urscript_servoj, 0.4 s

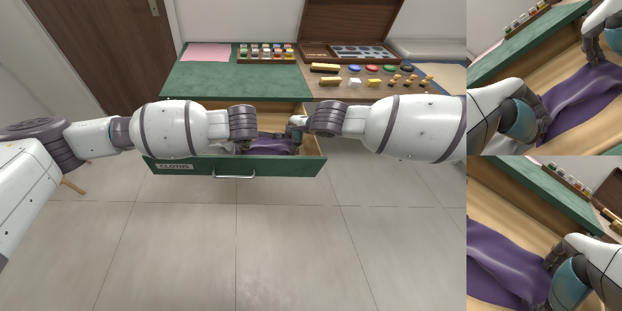R joints 119 58 -104 115 -140 59 -104, 740 -232 694, 1 0 -100, 100 -1 1, 74, tips 21 9 153, 29 102 154, 5 106 154. L joints 104 30 -86 115 34 -87 84, 691 -35 706, -2 0 -100, -100 0 2, 0, tips 22 -66 147, 33 -72 154, 6 -69 151. Torso joints 282. Base. Camera 252 1 1224, 62 1 -79, 2 -100 0
servoj([2.0747, 1.0118, -1.8114, 2.0135, -2.4495, 1.0307, -1.8184]) # right
rq_move(95) # right
set_thumb([0.021, 0.009, 0.153]) # right
set_index([0.029, 0.102, 0.154]) # right
set_middle([0.005, 0.106, 0.154]) # right
servoj([1.8207, 0.5295, -1.5020, 2.0093, 0.6005, -1.5251, 1.4719]) # left
rq_move(255) # left
set_thumb([0.022, -0.066, 0.147]) # left
set_index([0.033, -0.072, 0.154]) # left
set_middle([0.006, -0.069, 0.151]) # left
set_torso([0.282])
set_base([0.000, 0.000, 0.0000])

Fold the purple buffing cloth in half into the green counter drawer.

servoj([2.0711, 1.0151, -1.8128, 2.0165, -2.4529, 1.0297, -1.8169]) # right
rq_move(211) # right
set_thumb([0.023, 0.046, 0.148]) # right
set_index([0.029, 0.080, 0.151]) # right
set_middle([0.006, 0.091, 0.152]) # right
set_thumb([0.026, -0.085, 0.136]) # left
set_index([0.030, -0.050, 0.144]) # left
set_middle([0.006, -0.065, 0.149]) # left
